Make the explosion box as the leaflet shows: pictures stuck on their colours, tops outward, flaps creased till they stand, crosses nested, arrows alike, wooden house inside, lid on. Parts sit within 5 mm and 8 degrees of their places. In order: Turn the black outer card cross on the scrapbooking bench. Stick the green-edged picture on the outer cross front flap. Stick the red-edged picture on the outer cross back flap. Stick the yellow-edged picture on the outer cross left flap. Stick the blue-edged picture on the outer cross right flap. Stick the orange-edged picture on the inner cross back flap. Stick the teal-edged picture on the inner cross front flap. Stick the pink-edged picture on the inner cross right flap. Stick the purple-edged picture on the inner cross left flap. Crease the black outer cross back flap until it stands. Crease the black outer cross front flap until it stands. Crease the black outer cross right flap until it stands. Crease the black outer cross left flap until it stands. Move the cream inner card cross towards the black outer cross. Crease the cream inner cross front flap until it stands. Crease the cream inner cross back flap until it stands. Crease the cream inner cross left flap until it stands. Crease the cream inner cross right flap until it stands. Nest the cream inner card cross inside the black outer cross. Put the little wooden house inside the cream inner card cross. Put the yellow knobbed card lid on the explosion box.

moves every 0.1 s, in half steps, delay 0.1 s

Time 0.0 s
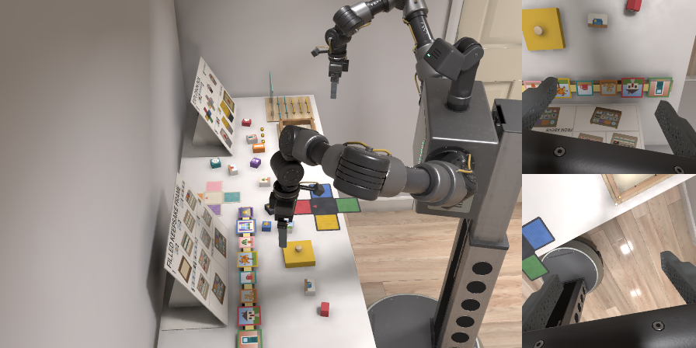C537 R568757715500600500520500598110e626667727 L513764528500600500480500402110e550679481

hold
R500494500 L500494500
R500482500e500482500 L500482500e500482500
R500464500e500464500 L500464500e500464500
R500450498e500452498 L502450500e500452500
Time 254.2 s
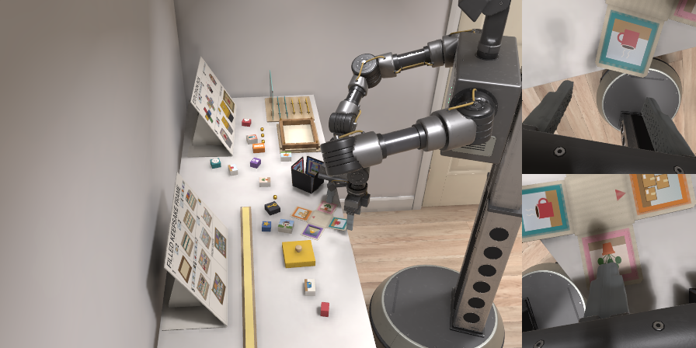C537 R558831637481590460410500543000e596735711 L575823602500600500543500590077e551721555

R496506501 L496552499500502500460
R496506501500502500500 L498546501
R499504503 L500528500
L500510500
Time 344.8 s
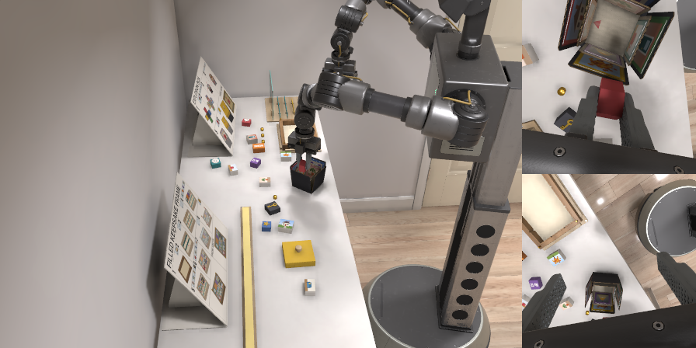C537 R574760717501600500595499469102e604670762 L536803658500600500586500449023e550698605

R499498496 B495500463
L498500494 B497500476
R494500495
hold
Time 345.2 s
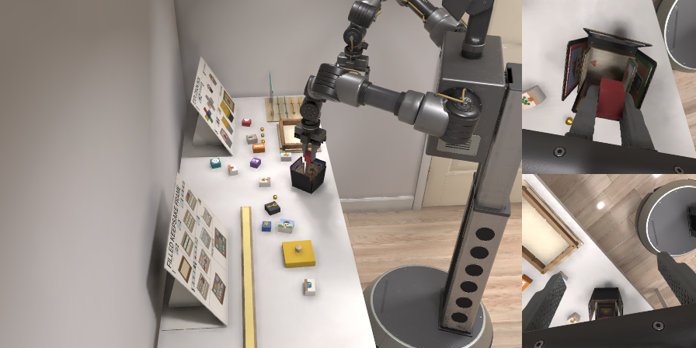C537 R585759725500600500591499459102e622670768 L541803670500600500581500441023e550698619

L497500497
hold
hold
hold
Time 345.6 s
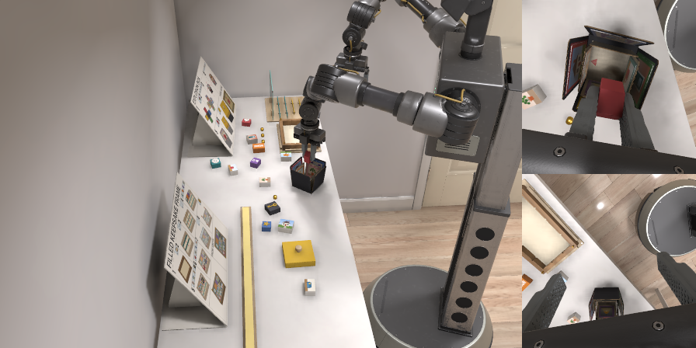C537 R584759724501600500591499460102e622670768 L541803669500600500581500441023e550698618

L501500502
L501500504e501508502
Le501506502
hold
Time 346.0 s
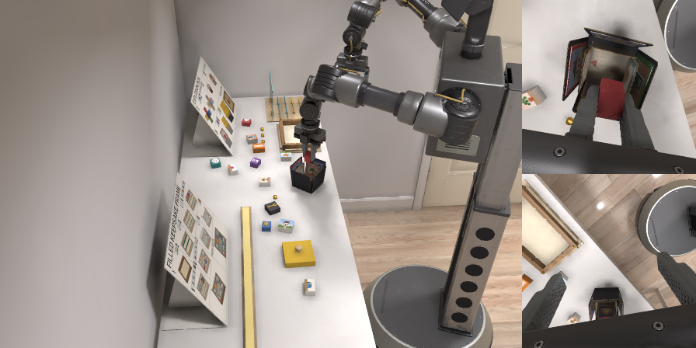C537 R584759725501600500591499460102e622670768 L541803670500600500581500441023e550699619

hold
hold
hold
L497520499
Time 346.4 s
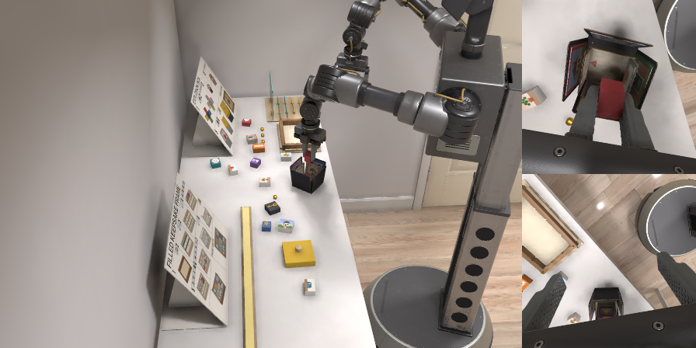C537 R584759724501600500591499460102e622670768 L541803670500600500581500441023e550699619

L495542497e496544499
L497556499e497562499
L499558498
L500558500
